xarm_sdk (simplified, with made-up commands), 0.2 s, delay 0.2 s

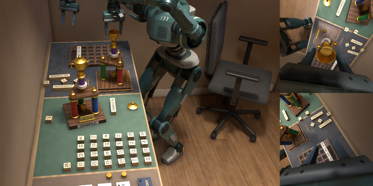R 468 -403 276, 36 30 -88, 64 -77 0, 54. L 378 -61 332, 0 -1 -100, 91 -41 0, 67. Base. Camera 1368 1315 1202, -52 -60 -60, -77 63 4
right.set_servo_cartesian([467.5, -403.0, 275.6, -179.9, -28.1, 39.9])
right.set_gripper_position(421)
left.set_servo_cartesian([377.7, -60.9, 332.0, 179.7, 0.4, 65.9])
left.set_gripper_position(515)
base.move(0.0, 0.0, 0.0)

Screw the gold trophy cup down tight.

right.set_servo_cartesian([467.5, -403.2, 275.8, -179.9, -28.1, 40.0])
left.set_servo_cartesian([377.3, -61.1, 330.9, 179.7, 0.5, 66.2])
left.set_gripper_position(492)
base.move(0.1, 0.2, 0.0)
